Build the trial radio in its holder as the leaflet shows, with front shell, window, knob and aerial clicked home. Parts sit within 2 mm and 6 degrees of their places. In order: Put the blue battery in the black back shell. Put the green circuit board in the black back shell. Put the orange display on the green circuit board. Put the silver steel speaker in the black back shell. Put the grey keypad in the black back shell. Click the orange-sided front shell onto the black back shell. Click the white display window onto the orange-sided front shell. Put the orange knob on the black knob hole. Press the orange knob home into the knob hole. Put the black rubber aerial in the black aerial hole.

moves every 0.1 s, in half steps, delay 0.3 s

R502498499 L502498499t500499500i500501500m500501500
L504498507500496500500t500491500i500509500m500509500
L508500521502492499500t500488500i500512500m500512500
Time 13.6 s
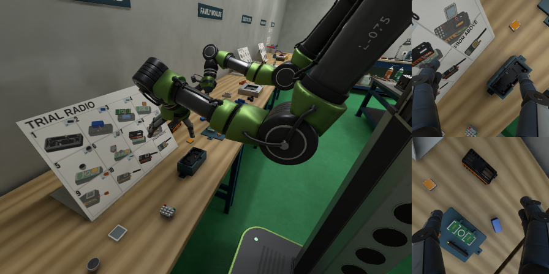C532 R498587469461592508463477590126t500425646i512574647m488574647e587539435 L478586393482592535598513517126t500575645i512426647m488426647e546544329

L513500538504482499500t500489500i500511500m500511500
L518502555504470499500t500489500i500511500m500511500
L522502567506460498500t500489500i500511500m500511500
L526502574507456496500t500489500i500511500m500511500
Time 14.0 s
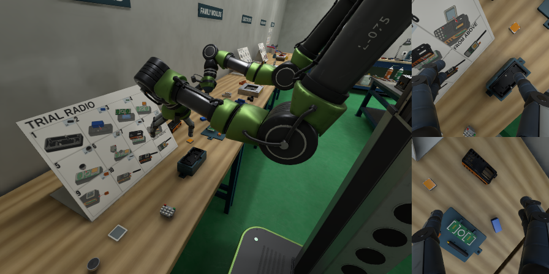C532 R498587469461592508463477590126t500425646i512574647m488574647e587539435 L478586396480592534597513522109t500564646i512438647m488438647e546544330

L524500566509460495500t500489500i500511500m500511500
L520500553508470498500t500489500i500511500m500511500
L512500534506482498500t500489500i500511500m500511500
L507500517t500490499
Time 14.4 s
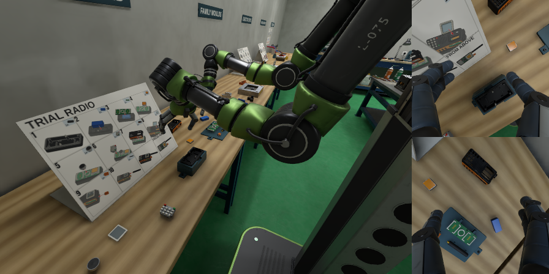C532 R498587469461592508463477590126t500425646i512574647m488574647e587539435 L482587410474591532588509547080t500549646i512452647m488452647e549545331

Lt500498500i500503500m500503500
Lt500490499i500508499m500508499
Lt500501500i500501500m500501500
hold
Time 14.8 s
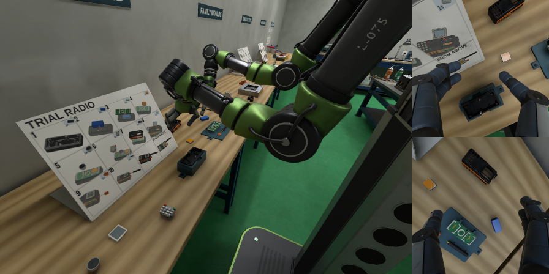C532 R498587469461592508463477590126t500425646i512574647m488574647e587539435 L483587413472591531585508552062t500540645i512460647m488460647e550545331

Lt500504500i500497500m500497500
hold
L501496498
hold
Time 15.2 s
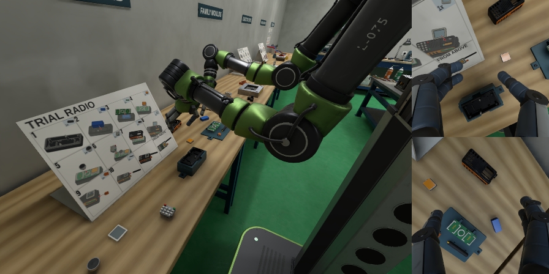C532 R498587469461592508463477590126t500425646i512574647m488574647e587539435 L483587413472591532585508552061t500540645i512462647m488462647e550545331

hold
hold
B501499498
B506493488
B515483472
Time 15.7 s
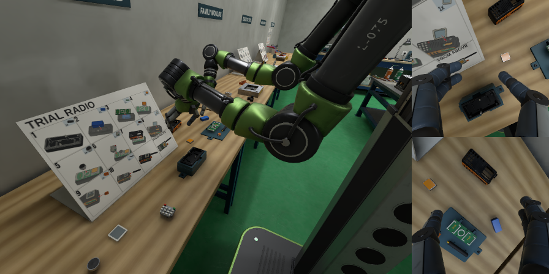C532 R498587469461592508463477590126t500425646i512574647m488574647e587539435 L483587413472591532585508552062t500540645i512461647m488461647e550545331

B524472455
B529465443
L503502514 B532461438
B530463441
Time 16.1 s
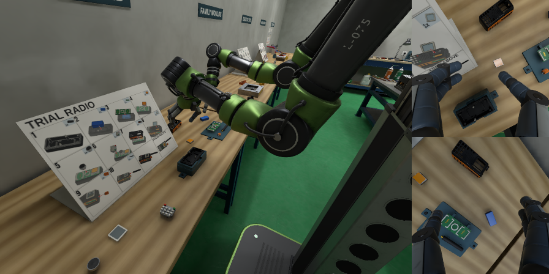C532 R507586489462592512472476593126t500425646i512574647m488574647e590539445 L487586434476590535590507543062t500540645i512461647m488461647e546545345

B525469451
B517480466
B507491484
hold
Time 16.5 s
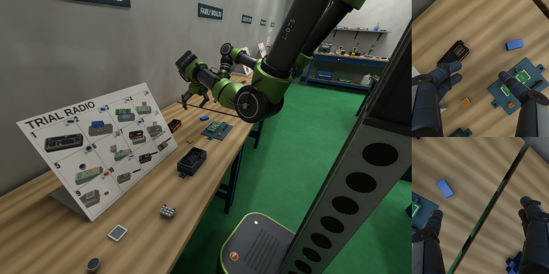C532 R526588524464592516486478597126t500425646i512574647m488574647e603539467 L497587473481591537595508529062t500540645i512461647m488461647e542545375

hold
hold
hold
hold
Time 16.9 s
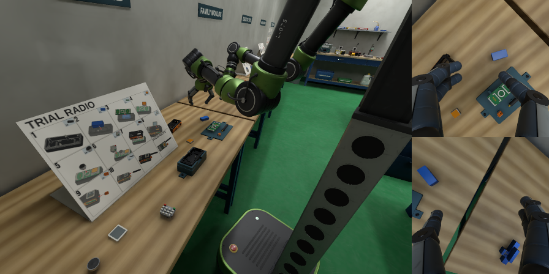C532 R530586526465592518489476597126t500425646i512574647m488574647e606539469 L500586476482591538596508527062t500540645i512461647m488461647e543545379

hold
hold
hold
hold
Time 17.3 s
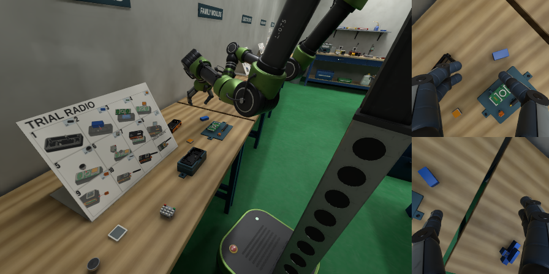C532 R530587528465592518489477597126t500425646i512574647m488574647e605539470 L500587477482591538596508527062t500540645i512461647m488461647e542545380

hold
hold
R500500500
L504502502499498498500
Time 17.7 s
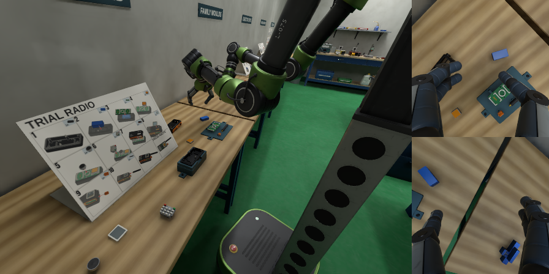C532 R530587527465592518489477597126t500425646i512574647m488574647e606539470 L500587476482591538596508527062t500540645i512461647m488461647e542545380

L508510509496496498500
L513520518493490493500
L519534530489484486500
R502498499 L523542540484476482500
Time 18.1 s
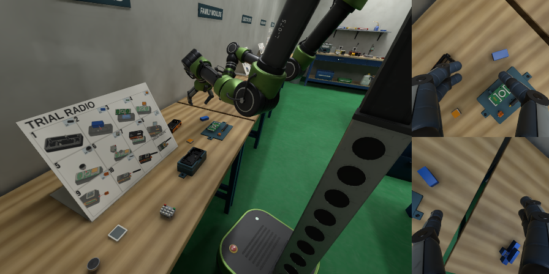C532 R530587527465592518489477597126t500425646i512574647m488574647e606539470 L501588478482591537596507528062t500540645i512461647m488461647e542545381

L523546544482472479500
L523546544480470480500
L521542541478470481500
L522540538474472481500
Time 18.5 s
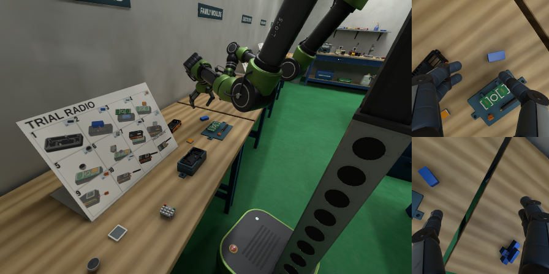C532 R530587527465592518489477597126t500425646i512574647m488574647e606539470 L504594483487595527592501539062t500540645i512461647m488461647e540543387

L521538537470474483500
L520536535471478485500
L517530530477484491500
L511520521487488494500
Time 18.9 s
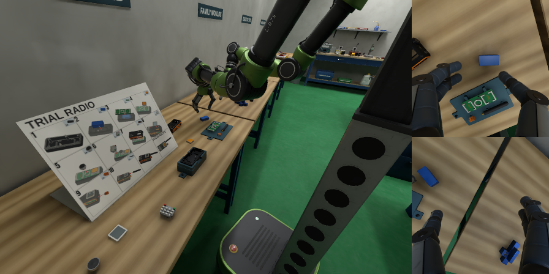C532 R530587527465592518489477597126t500425646i512574647m488574647e606539470 L507602490495599511584498554062t500540645i512461647m488461647e536538398

L508510509493494497500
hold
hold
L501498497
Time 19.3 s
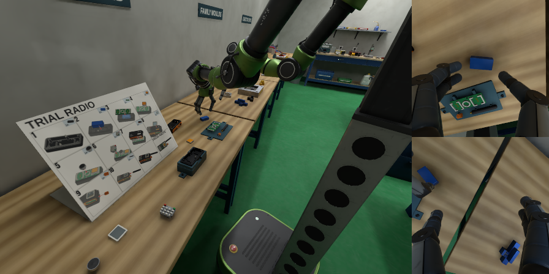C532 R530587527465592518489477597126t500425646i512574647m488574647e606539470 L510607495500600500579500561062t500540645i512461647m488461647e533533407

hold
hold
L499508498
L499518498
L497532499500502500500
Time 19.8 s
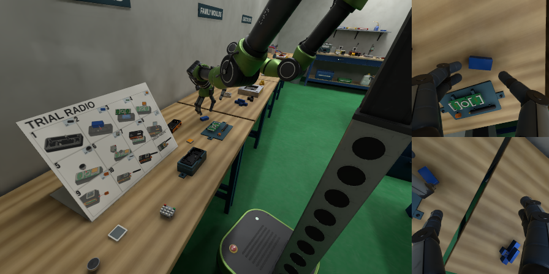C532 R530587527465592518489477597126t500425646i512574647m488574647e606539470 L510607495500600500579500561062t500540645i512461647m488461647e533532408

L497540499
L497538499
L499532498
hold
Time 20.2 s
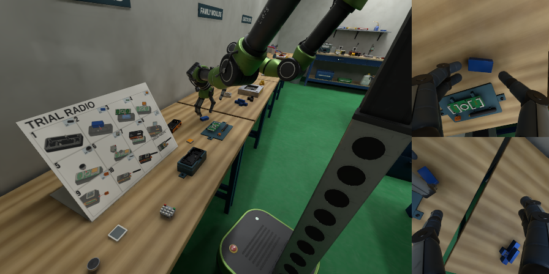C532 R530587527465592518489477597126t500425646i512574647m488574647e606539470 L509610495500600499580500560062t500540645i512461647m488461647e532531410

L501506497
hold
Lt500497500i500503500m500503500
Lt500495500i500505500m500505500
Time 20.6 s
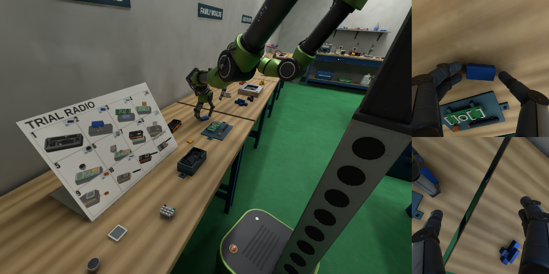C532 R530587527465592518489477597126t500425646i512574647m488574647e606539470 L509616495500600499580500560062t500540645i512461647m488461647e531529412

Lt500495500i500505500m500505500
Lt500495500i500505500m500505500
Lt500495500i500505500m500505500
Lt500495500i500505500m500505500
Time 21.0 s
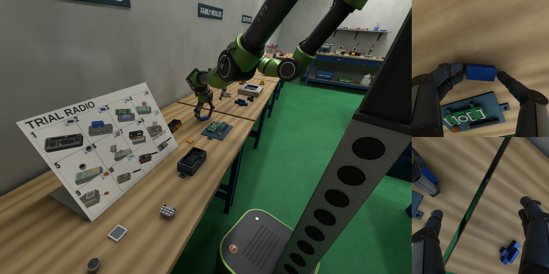C532 R530587527465592518489477597126t500425646i512574647m488574647e606539470 L509616495500600500580500560054t500536645i512465647m488465647e531529411

Lt500495500i500505500m500505500
Lt500498500i500501500m500501500
Lt500494498i500504499m500504499
Lt500489497i500508498m500507498
Lt500489497i500509498m500509498
Lt500489498i500509498m500509498
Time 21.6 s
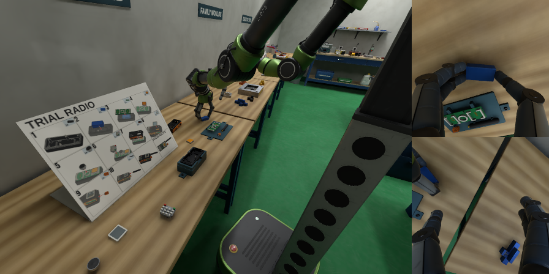C532 R530587527465592518489477597126t500425646i512574647m488574647e606539470 L509616495500600500580500560047t500533646i512468647m488468647e531529411

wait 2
L501482497503504501500
L501466494506506501500
L499446484519516507500
L500434469533526515500
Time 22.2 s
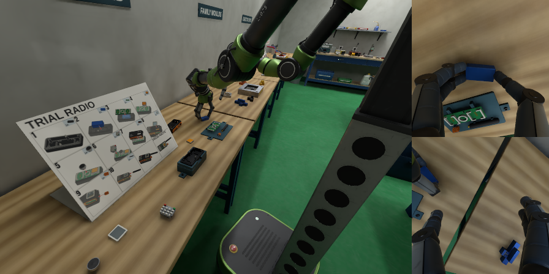C532 R530587527465592518489477597126t500425646i512574647m488574647e606539470 L509616495500600500580500560045t500531645i512469646m488469646e531530411

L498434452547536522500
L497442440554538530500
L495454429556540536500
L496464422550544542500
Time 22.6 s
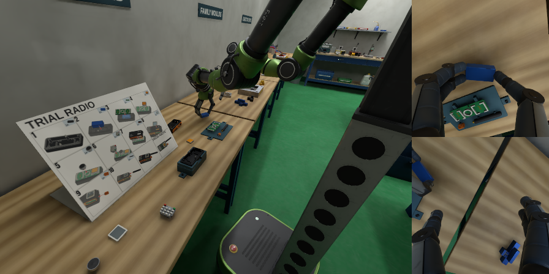C532 R530587527465592518489477597126t500425646i512574647m488574647e606539470 L509607493495599512586498551045t500531645i512469646m488469646e536538398

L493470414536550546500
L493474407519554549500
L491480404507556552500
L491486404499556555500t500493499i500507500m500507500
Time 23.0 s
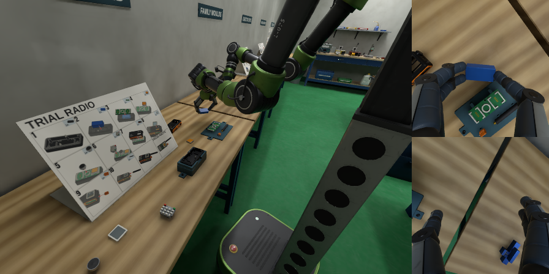C532 R530587527465592518489477597126t500425646i512574647m488574647e606539470 L508599482482588545596505528045t500531645i512469646m488469646e547546375

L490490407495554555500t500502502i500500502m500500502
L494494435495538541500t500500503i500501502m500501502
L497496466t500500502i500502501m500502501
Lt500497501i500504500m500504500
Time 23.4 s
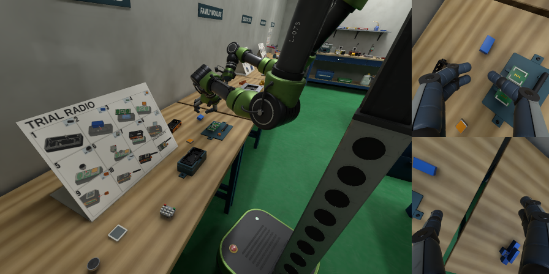C532 R530587527465592518489477597126t500425646i512574647m488574647e606539470 L506595466473578557594534497023t500519643i512479645m488479645e555548362

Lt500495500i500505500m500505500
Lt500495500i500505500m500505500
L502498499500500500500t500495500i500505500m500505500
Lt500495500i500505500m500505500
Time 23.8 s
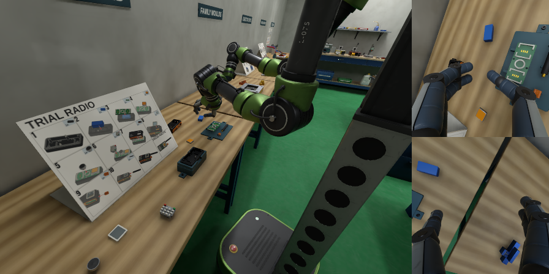C532 R530587527465592518489477597126t500425646i512574647m488574647e605539470 L505595460470575559587547485020t500518646i512481646m488481646e557548359

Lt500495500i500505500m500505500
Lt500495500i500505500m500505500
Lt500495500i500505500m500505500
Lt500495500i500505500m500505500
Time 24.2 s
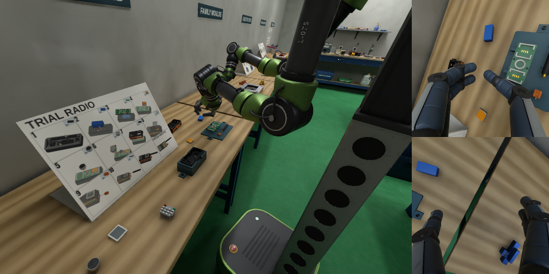C532 R530587527465592518489477597126t500425646i512574647m488574647e606539470 L505595460470575559587547485010t500513646i512486647m488486647e557548359

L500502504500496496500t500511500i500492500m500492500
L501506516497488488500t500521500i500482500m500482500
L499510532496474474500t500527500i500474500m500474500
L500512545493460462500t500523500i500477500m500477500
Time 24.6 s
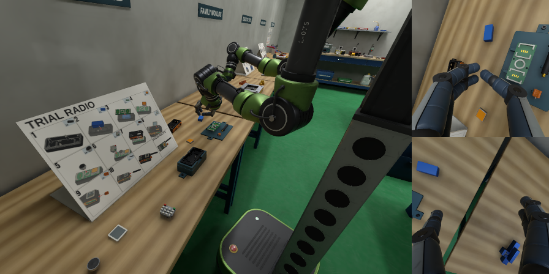C532 R530587527465592518489477597126t500425646i512574647m488574647e605539470 L505595460470575559587546485000t500507646i512492647m488492647e557548360

L499512550490450454500
L499512550489444453500
L499512548490442454500
L500512545492438458500
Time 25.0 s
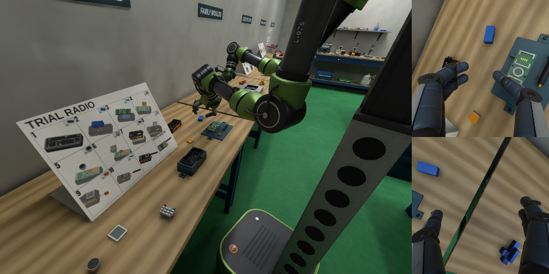C532 R530587527465592518489477597126t500425646i512574647m488574647e605539470 L505597467474583550596528503056t500538646i512464647m488464647e551547367

L501512542494436461500i500499500m500499500
L501510542495434463500
L502512541495432465500
L501512542491432468500
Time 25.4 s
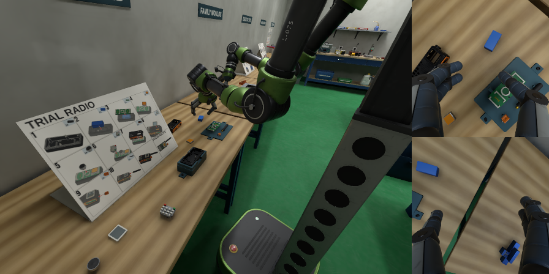C532 R530587527465592518489477597126t500425646i512574647m488574647e606539470 L504600475481591537593504537061t500540646i512462647m488462647e546546375

L501512542488432470500
L500510545483432470500
L499512548477432472500
L501514549472434475500
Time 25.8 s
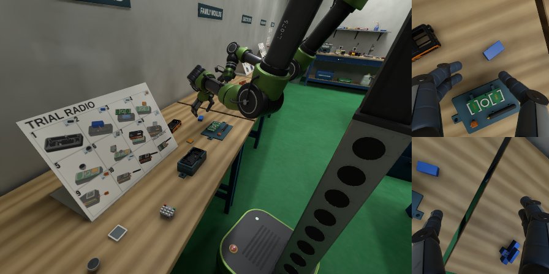C532 R530587527465592518489477597126t500425646i512574647m488574647e606539470 L505602482487596525570491570061t500540646i512461647m488461647e544545381

L501514549473440479500
L500512545477452486500
L500506533485468491500
L501502516492482495500
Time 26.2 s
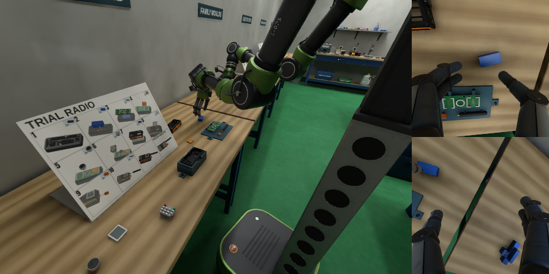C532 R530587527465592518489477597126t500425646i512574647m488574647e606539470 L504605490496600507537495593061t500540646i512461647m488461647e539541393

hold
hold
hold
hold
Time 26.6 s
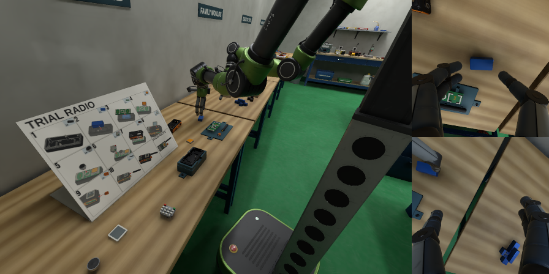C532 R530587527465592518489477597126t500425646i512574647m488574647e606539470 L504606494500600500523500597061t500540646i512461647m488461647e537538399

L500510500
L498522501500498500500
L498536501
L498542501500498500500
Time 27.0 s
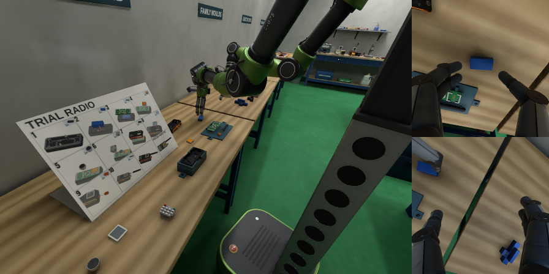C532 R530587527465592518489477597126t500425646i512574647m488574647e606539470 L504607494500600500522500597061t500540646i512461647m488461647e537538400

L499540498
L499530498
L501518497
hold
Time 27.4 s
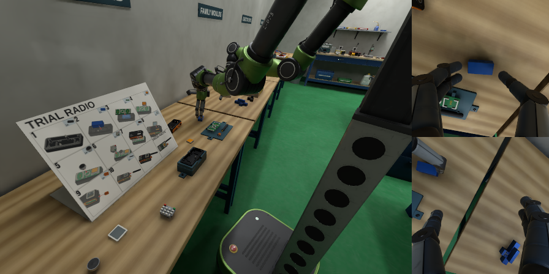C532 R530587527465592518489477597126t500425646i512574647m488574647e606539470 L504613495500600500521500598061t500540646i512461647m488461647e536537402

hold
Lt500496500i500504500m500504500
Lt500495500i500505500m500505500
Li500505500m500505500
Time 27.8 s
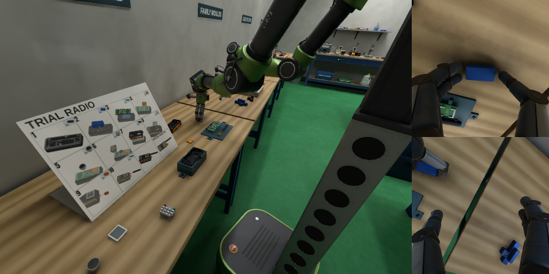C532 R530587527465592518489477597126t500425646i512574647m488574647e606539470 L504616495500600500521500598061t500540646i512461647m488461647e536536402

Lt500495500i500505500m500505500
Lt500495500i500505500m500505500
Lt500494500i500505500m500505500
Lt500499500i500501500m500505500
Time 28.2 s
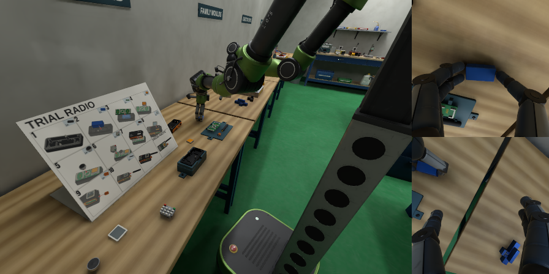C532 R530587527465592518489477597126t500425646i512574647m488574647e606539470 L504616495500600500521500598050t500534646i512467647m488467647e536536402

Lt500495498i500503499m500503499
Lt500491498i500506499m500506499
Lt500487497i500509498m500508498
hold
Li500510498m500509498
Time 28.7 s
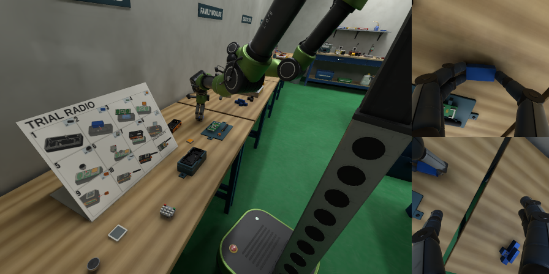C532 R530587527465592518489477597126t500425646i512574647m488574647e606539470 L504616495500600500521500598046t500532645i512469647m488469647e536536402

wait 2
L501482497
L500466496504506502500
L500446486513520506500
L499434472525534513500
L500434455537544521500
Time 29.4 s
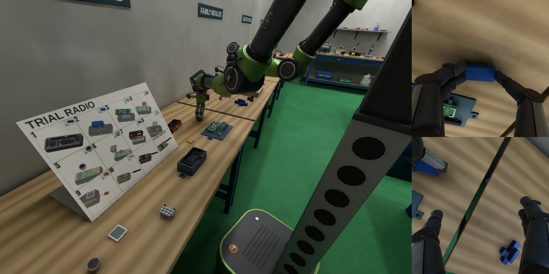C532 R530587527465592518489477597126t500425646i512574647m488574647e606539470 L504613495499600501523499597045t500531645i512469647m488469647e536537401

L500442443544546529500
L500456436545550533500
L499464432541552535500
L496472427529556538500
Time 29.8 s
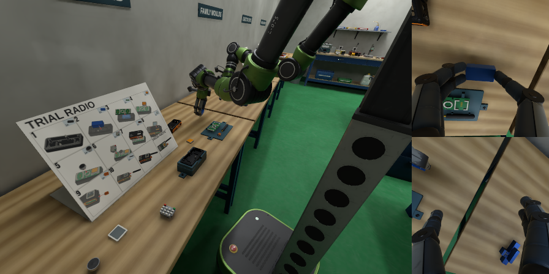C532 R530587527465592518489477597126t500425646i512574647m488574647e606539470 L503602488489597523547484587045t500531645i512469647m488469647e542543387

L497476424517558541500
L496480422505562542500
L496484422496562543500
L496488422492562543500
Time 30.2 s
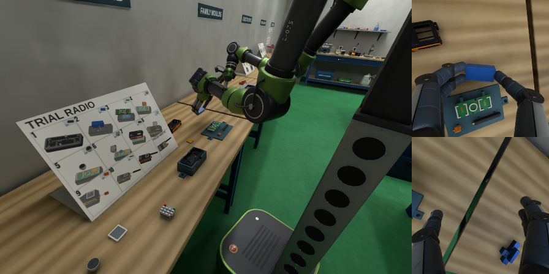C532 R530587527465592518489477597126t500425646i512574647m488574647e606539470 L503597476479588544576486563045t500531645i512469647m488469647e549547371

L497492424491560546500
L496494427492560548500
L497496428492558550500
L497496431491556553500
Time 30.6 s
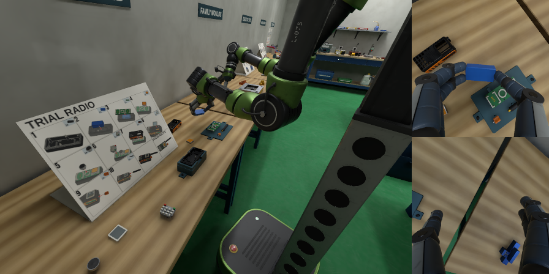C532 R530587527465592518489477597126t500425646i512574647m488574647e606539470 L502595465475584549593507536045t500531645i512469647m488469647e553548364

L497496431491554553500
L497498431489552554500
L499500432486550556500
L498500433482548557500
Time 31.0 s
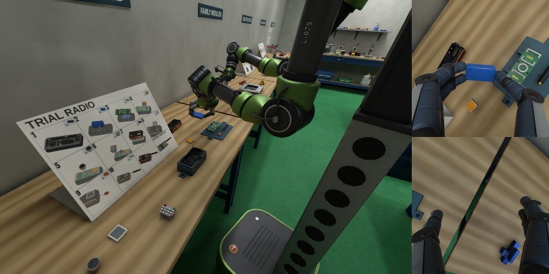C532 R530587527465592518489477597126t500425646i512574647m488574647e606539470 L501594453468577555593537502045t500531645i512469647m488469647e559548357

L498500433478548554500
L498498433473546555500
L498498433469546553500
L498498433467544552500
